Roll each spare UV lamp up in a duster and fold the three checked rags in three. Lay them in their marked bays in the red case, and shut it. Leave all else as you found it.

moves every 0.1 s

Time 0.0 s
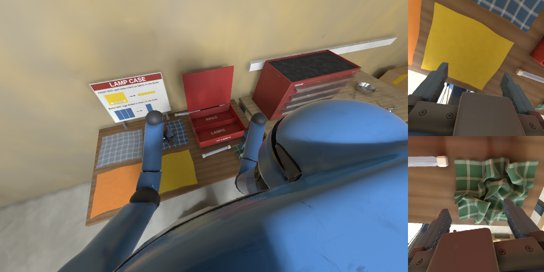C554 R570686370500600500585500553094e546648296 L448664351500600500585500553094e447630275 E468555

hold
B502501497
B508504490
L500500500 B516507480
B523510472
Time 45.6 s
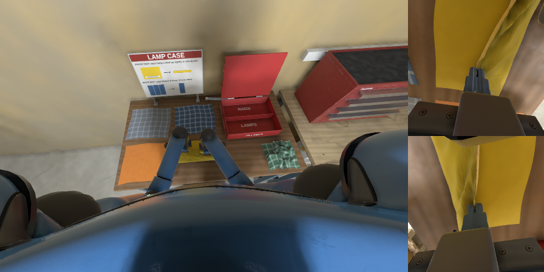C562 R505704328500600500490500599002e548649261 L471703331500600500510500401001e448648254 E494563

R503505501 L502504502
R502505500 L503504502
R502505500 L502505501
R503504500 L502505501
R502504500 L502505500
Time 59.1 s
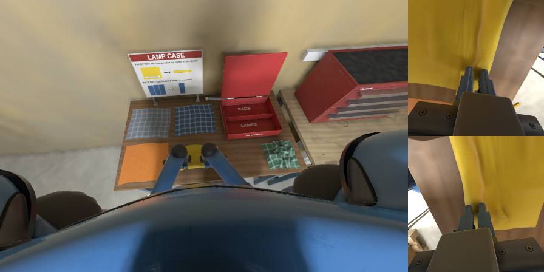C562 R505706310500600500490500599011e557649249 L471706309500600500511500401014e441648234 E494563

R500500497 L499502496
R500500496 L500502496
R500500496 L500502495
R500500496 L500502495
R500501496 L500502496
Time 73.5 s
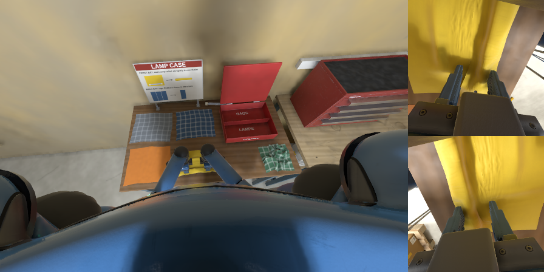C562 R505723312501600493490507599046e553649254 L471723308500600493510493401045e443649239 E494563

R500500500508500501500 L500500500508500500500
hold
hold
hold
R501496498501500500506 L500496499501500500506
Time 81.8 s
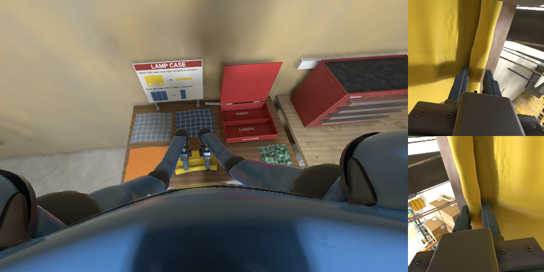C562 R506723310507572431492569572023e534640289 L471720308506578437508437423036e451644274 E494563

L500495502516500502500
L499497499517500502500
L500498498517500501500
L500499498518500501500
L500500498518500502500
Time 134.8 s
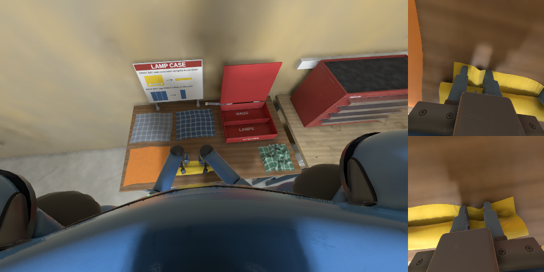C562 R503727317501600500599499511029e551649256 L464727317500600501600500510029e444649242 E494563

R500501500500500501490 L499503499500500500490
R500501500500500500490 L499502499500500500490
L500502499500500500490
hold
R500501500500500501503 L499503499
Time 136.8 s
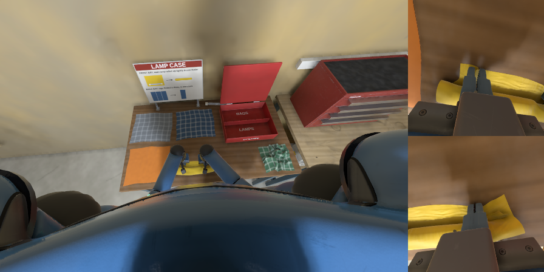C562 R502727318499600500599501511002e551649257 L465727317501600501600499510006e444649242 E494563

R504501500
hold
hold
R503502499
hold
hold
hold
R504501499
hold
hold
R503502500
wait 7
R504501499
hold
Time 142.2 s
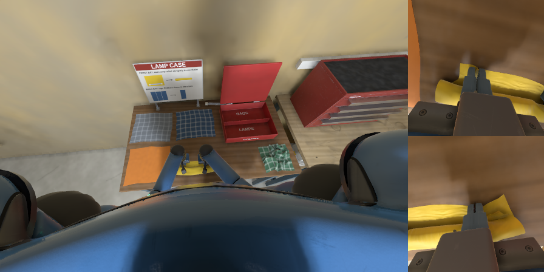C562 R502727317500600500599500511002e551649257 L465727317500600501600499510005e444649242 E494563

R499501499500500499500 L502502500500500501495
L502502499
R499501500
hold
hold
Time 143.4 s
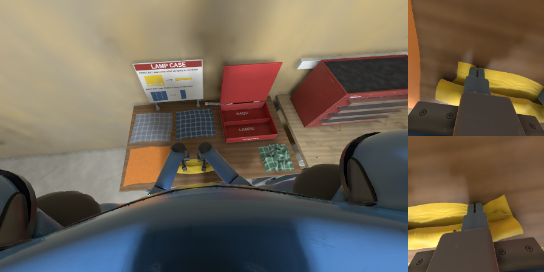C562 R501726321499600500599501510002e549649259 L466726321500600500599500511002e445649245 E494563

R498497517 L499497516
R498498518 L499498517
R497499519 L498499518
R497499519 L498499519
R497499520 L499499520
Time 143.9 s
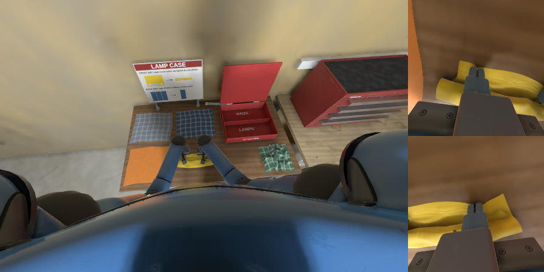C562 R500725332499600500599501510002e544648266 L465725331500600500599500511002e447648254 E494563

R497499521 L499499520
R498499520 L498499520
R498499519 L498499519500500500500
R498500518 L498499517
R498500517 L498499516
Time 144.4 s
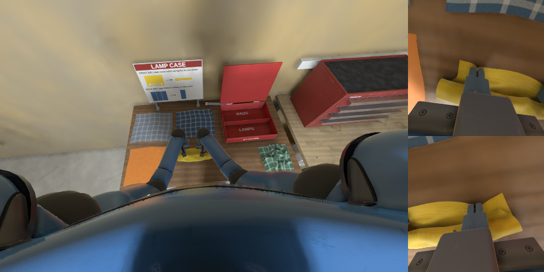C562 R499725342499600500599501510002e539646276 L464725341500600500599500511002e449646265 E494563

R498499514 L499500514
R499499511 L499500511
R500500506 L499499506
R500500502
hold
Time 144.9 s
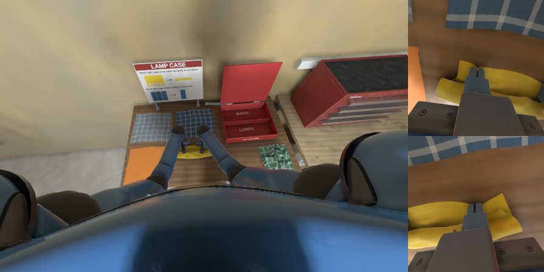C562 R498725346499600500599501510002e537644280 L463725345500600500599500511002e450645270 E494563

hold
hold
hold
R500497499 L500497499
R500494498 L501494498
R500491498 L501492497
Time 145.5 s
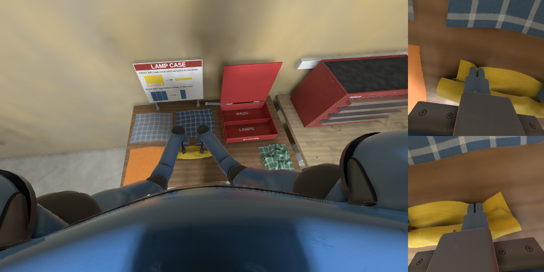C562 R498724346499600500599501510002e538644279 L464724345500600500599500511002e450645269 E494563

R500490497 L500491496
R500490496 L500489496
R500489497 L500488496
R500488497 L501488496
R501487496 L501488496
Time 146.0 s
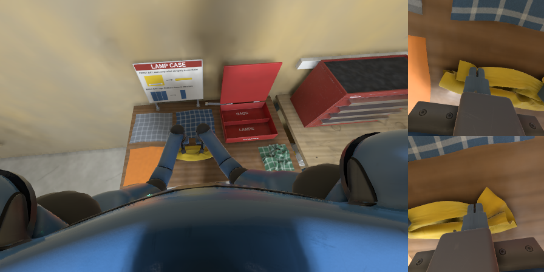C562 R498718345499600500599501510002e539645277 L464718343500600500599500511002e449646265 E494563

R501487496 L500487495
R500487496 L500487494
R500487495 L501487494
R501487495 L501487494
R501488495 L501488495
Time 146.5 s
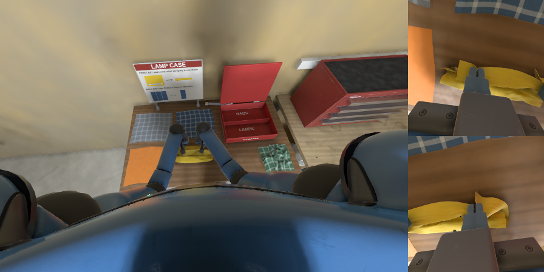C562 R499710342499600500599501510002e540646274 L464711340500600500599500511002e449647262 E494563

R500488495 L501488494
R500488495 L501488494
R501489495 L500489494
R501490495 L500490495
R500491496 L501491495
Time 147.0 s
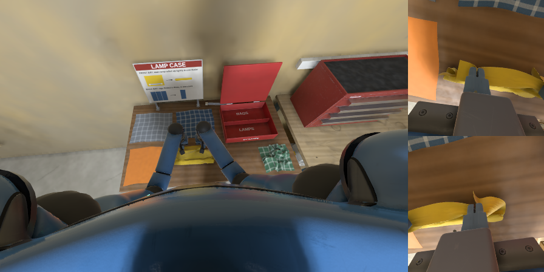C562 R499704339499600500599501510002e541647272 L464704337500600500599500511002e448648259 E494563

R500492497 L501492495
R501494497 L500494496
R500497498
hold
hold
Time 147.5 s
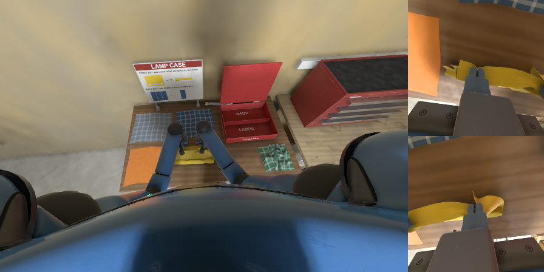C562 R499702338499600500600501510002e542647271 L465702335500600500599500511002e448648257 E494563

R500499500
hold
hold
hold
R500498498 L501497498
R500496496 L501495496
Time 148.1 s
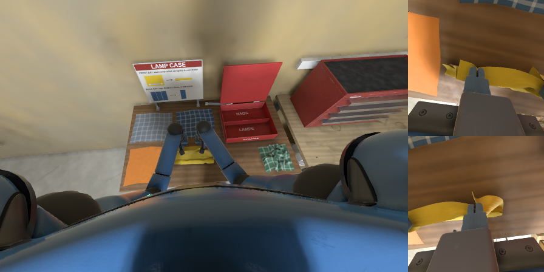C562 R499701338499600500600501510002e542647271 L465701335500600500599500511002e448648257 E494563

R501494494 L500494495
R501493493 L500493494
R501492492 L501492493
R501492492 L501492493
R501492492 L501492493
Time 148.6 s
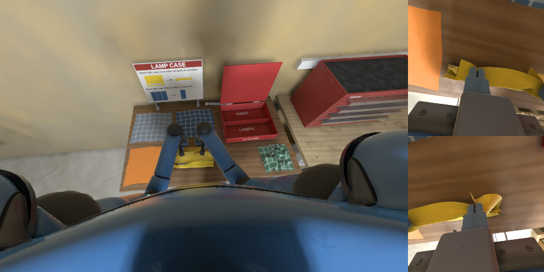C562 R499697334499600500599501510002e543648268 L465698332500600500599500511002e447648255 E494563

R501492493 L501492493
R501493493 L501492494
R500493493 L500493494
R500494494 L500494495
R501495495 L501496496
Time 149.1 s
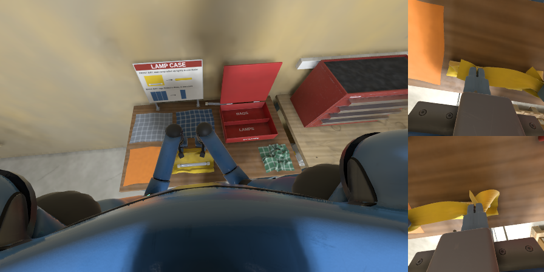C562 R500694330499600500600501510002e545648266 L465694328500600500599500511002e447649252 E494563

L501497498
R500499499 L500499499
hold
hold
hold
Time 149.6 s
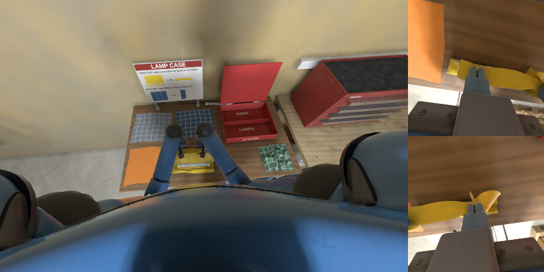C562 R500693330499600500600501510002e545648265 L465693328500600500599500511002e447649252 E494563

hold
hold
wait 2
R500501505 L500501504
R500502509 L500502509
R500503512 L500503511
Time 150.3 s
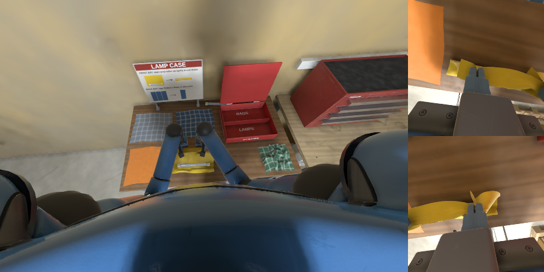C562 R500693332499600500599501510002e544648267 L465694330500600500599500511002e447648254 E494563

R500503513 L501504512
R500504514 L501505514
R500505515 L500506514
R501506515 L500506514
R501507516 L501507515
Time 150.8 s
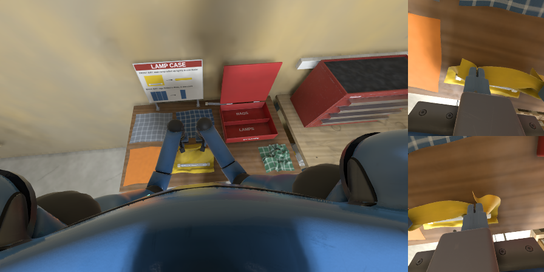C562 R500696340499600500600501510002e542647272 L466697337500600499599500511002e448647260 E494563

R501508516 L501508516
R500508517 L501509516
R501509517 L501510517
R502511518 L501511517
R502512518 L502512517
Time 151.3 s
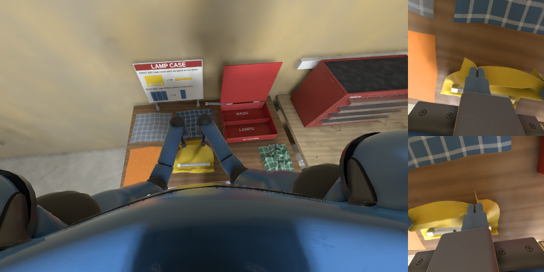C562 R501702349500600499599501510002e539645279 L466702346500600499599500511002e450645268 E494563

R501513517 L502513516
R501514515 L501514514
R500515513 L500514511
R499516509 L499516508
R498517506 L498517505
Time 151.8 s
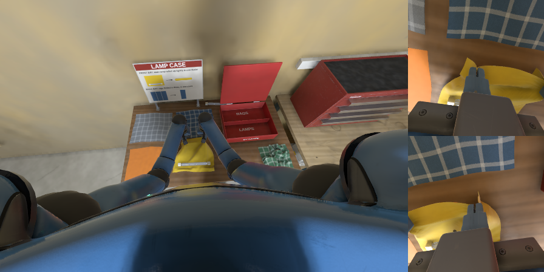C562 R501710357500600499599500510002e536642286 L467711353500600499599500511002e451643276 E494563

R496518504 L496517503
R495518503 L494517502
R494517499 L493517499
R493515497 L494515496
R493514494 L494513493
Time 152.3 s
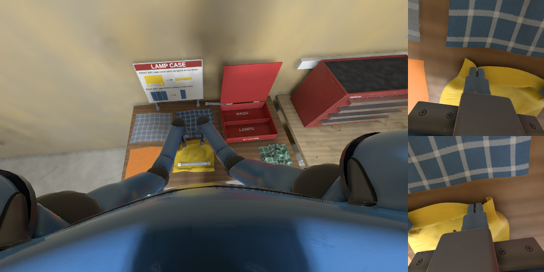C562 R498720358500600500599500510002e534640289 L464720354500600500599500511002e451642277 E494563

R494512491 L494512491
R496510490 L496510490
R497509490 L497508491
R498507490 L498507492
R499505492 L499506492
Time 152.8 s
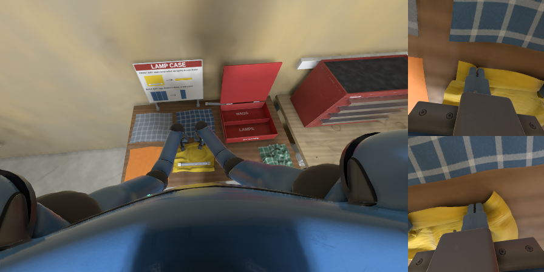C562 R496726353500600500599500510002e533641287 L461726349500600500599500511002e450644274 E494563

R500503495 L500503495
hold
hold
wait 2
R501500500500500500510 L498500499500500500510
R503500501500500500512 L497500499500500500512
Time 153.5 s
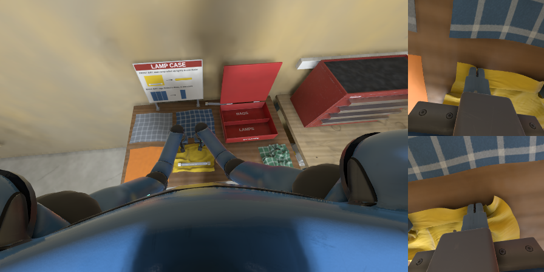C562 R496726351499600500599501510002e534641286 L461727348500600500599500511002e449644272 E494563

R504500501 L496500499
R504500500500500500514 L496500500500500500519
R504500500 L496500500
R503500500500500500507 L497500500500500500511
R503501500 L497500499
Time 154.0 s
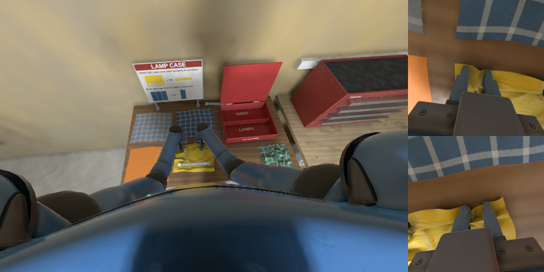C562 R498727352499600500599501510027e535642286 L459727348500600500599500511027e449644272 E494563

R504501500500500500507 L497500499500500500507
R504500500 L496500499
R503500500 L496500500
R502500500 L498500500
hold
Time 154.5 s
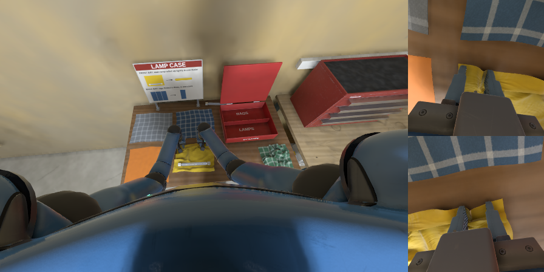C562 R499727352499600500599501510034e536642285 L457727348500600500599500511034e448644272 E494563

hold
R500495500 L500496500
R500490500 L499491499
R500488500 L499488499
R500488499 L499487500
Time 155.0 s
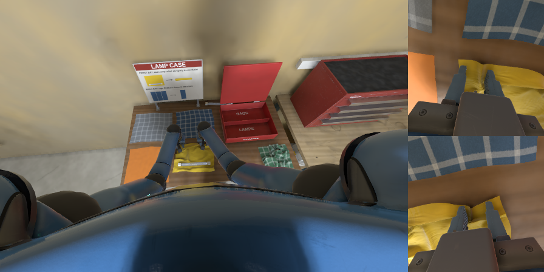C562 R499723352499600500599501510034e536643284 L457724347500600500599500511034e448645271 E494563

R500487499 L499488500
R500488500 L498489499
R500491501500497500500 L497490499500503500500
R500494500500494500500 L497492499500506500500
R499495497500490500500 L496493498500510500500
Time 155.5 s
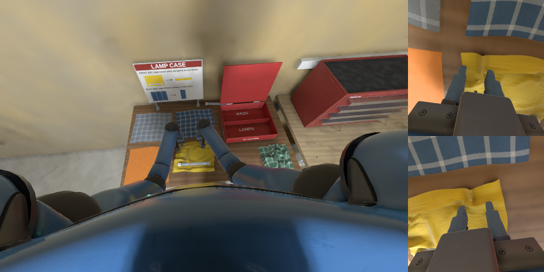C562 R499718352499600500599501514034e537643283 L456718347500600500600500506034e448645269 E494563

R498496495500486500500 L495493496500514500500
R497497492500484500500 L493494493500516500500
R496497489500483500500 L492494490500516500500
R495496487500483500500 L491494487500517500500
R495496485500483500500 L490495486500518501500
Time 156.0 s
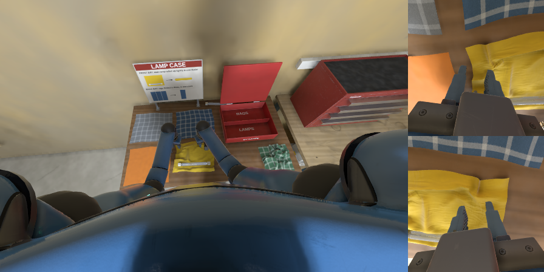C562 R498716347499600500590501543034e538644279 L452714343500600500597500476034e446647263 E494563

R494498482500483500500 L489495484500517501500
R492498481500482500500 L489495483500517500500
R492498480500482500500 L488496481500518500500
R492498479500482500500 L488496480499518500500
R492498478500482500500 L488496479499518500500
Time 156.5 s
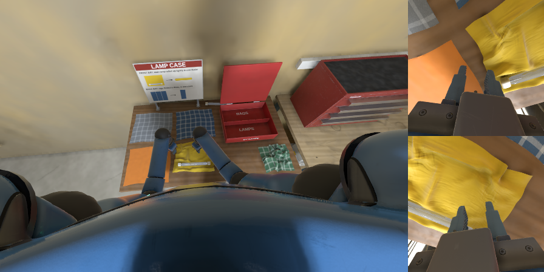C562 R494715336500600500570500571034e540646272 L446712333500600500584500445034e445649253 E494563

R492498479500482500500 L489497479500518500500
R492499480500482500500 L490498479500518500500
R492499481500482500500 L491498480500518501500
R493499482500482500500 L492498480500518501500
R493499484500483500500 L493498481500517500500
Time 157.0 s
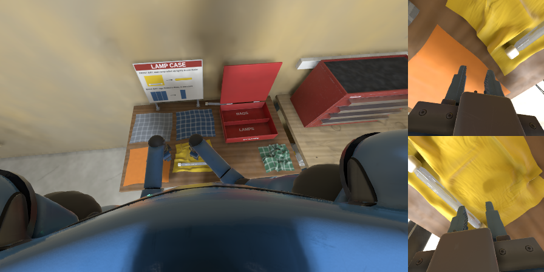C562 R489714326500600500541500591034e542648266 L440711321499600500559500420034e445649242 E494563

R493500486499484500500 L494499483500516500500
R494500488499486500503 L496500485500516500500
R495501490500488501500 L497501486500515500500
R495502492500490501504 L498501487500513500500
R495503492500491500500 L499502487500512500500
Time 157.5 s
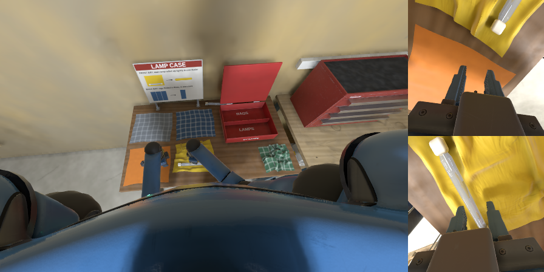C562 R486715319500600500517500599038e543648264 L438711313500600500534500406034e446648233 E494563

R496503493500492500500 L499502487500511500500
R497504494500493500500 L498502488500510500500
R496504494500493500503 L499502489500510500500
R496504495500493500500 L500503490500509500500
R497504495500494500500 L500503491500509500497
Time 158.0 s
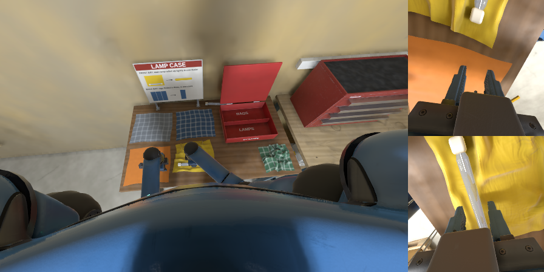C562 R484717316500600500502500600041e543648263 L437712307500600500514500401034e447647227 E494563

R498504496500495500500 L500502492500508500500
R498504497500495500500 L500502493500506501500
R499502498 L500501495500504501500
hold
hold
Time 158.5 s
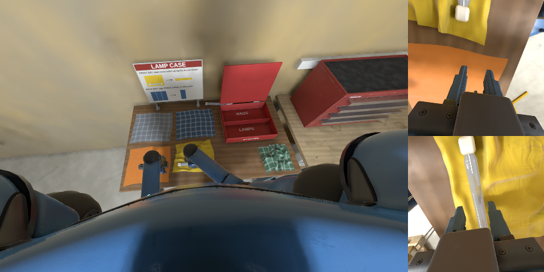C562 R483718314500600500496500600041e543648263 L437713304499600501504501400031e447647224 E494563

hold
R500501501500500500497
R500503502
R499504502
R499505501500500500495
R500505501
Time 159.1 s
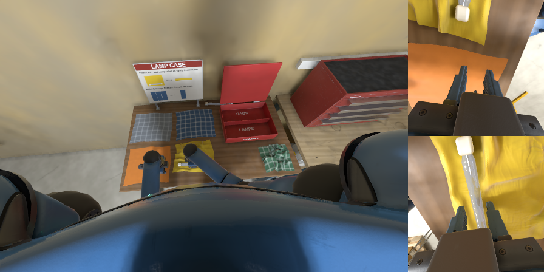C562 R483720315500600500496500600036e542648263 L437713304499600501504501400031e447647224 E494563

R500505501
R500505500
R500505500 L500500500
R500505500
R500505500
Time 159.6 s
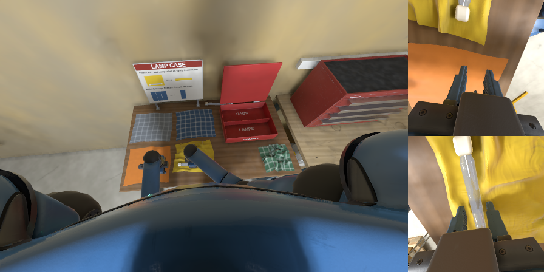C562 R483723315500600500495500600036e541648264 L437713304499600501504501400031e447647224 E494563

R500506500
R500506500
R500505499
R500503499
hold
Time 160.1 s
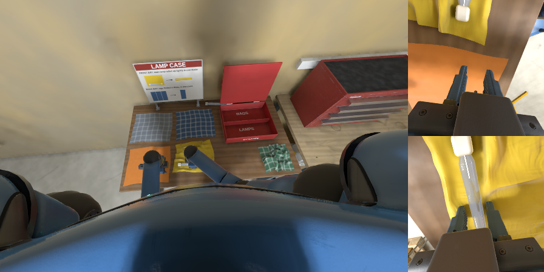C562 R483726315500600500495500600036e541648264 L437713304499600501504501400031e447647224 E494563

hold
R500500500500500500497
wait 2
R501499500500500500497
R501499500500500500497
R500500500500500500497
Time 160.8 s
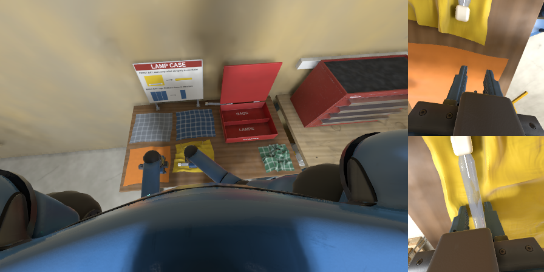C562 R483726315500600500495500600030e541648264 L437713304499600501504501400031e447647224 E494563

R500500500500500500497
R500500500500500500497
R500500500500500500497
R500500500500500500497
R500500500500500500497
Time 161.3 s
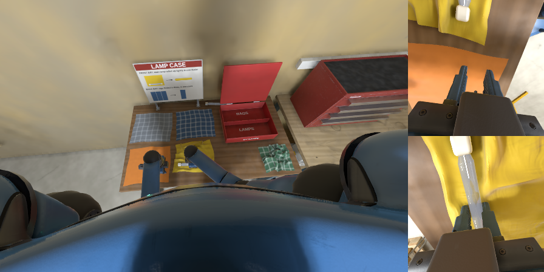C562 R483726315500600500495500600023e541648264 L437713304499600501504501400031e447647224 E494563

R500500500500500500497
R500499500500500500497
hold
R500500499500500500497
hold
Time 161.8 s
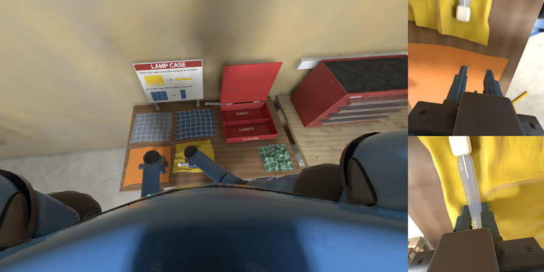C562 R483726315500600500496500600020e541648264 L437713304499600500504501400031e447647224 E494563

R500500500500500500497
hold
hold
R500493499
R500487498
R500489497
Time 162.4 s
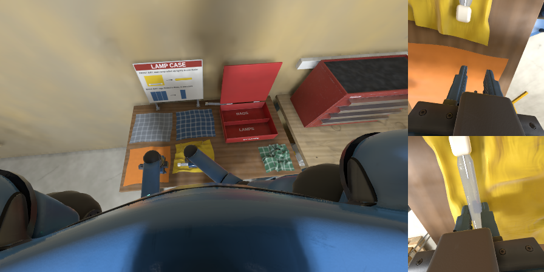C562 R483723315500600500496500600020e542648264 L437713304499600500504501400031e447647224 E494563

R500492495
R500495489
R499498483
R499499478500501500500
R499499475
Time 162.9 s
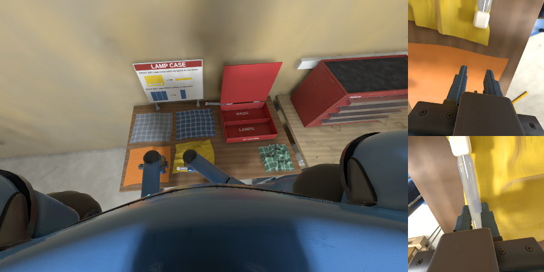C562 R482721306500600500496500600020e545649260 L437713304499600500504501400031e447647224 E494563

R499500476
R499500480
R500504484
R500509487
R500511490
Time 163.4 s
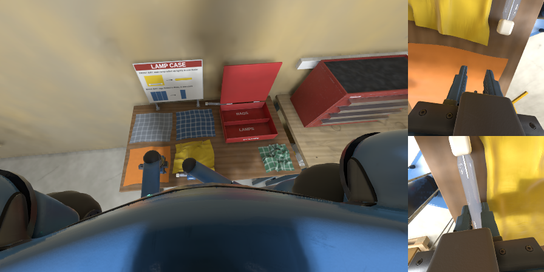C562 R482724297500600500496500600020e549649257 L437713304499600501504501400031e447647224 E494563

R501511493
R501507496
hold
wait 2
R500499501500501500511
hold
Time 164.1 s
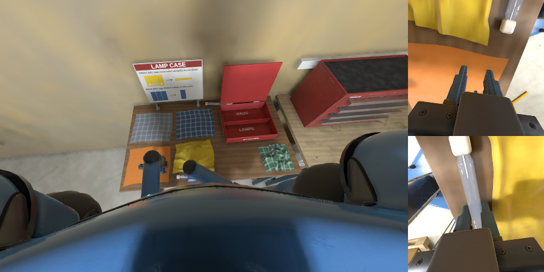C562 R482726295500600500497500600020e550649256 L437713304499600501504501400031e447647224 E494563

hold
hold
R500500499
hold
R500500500
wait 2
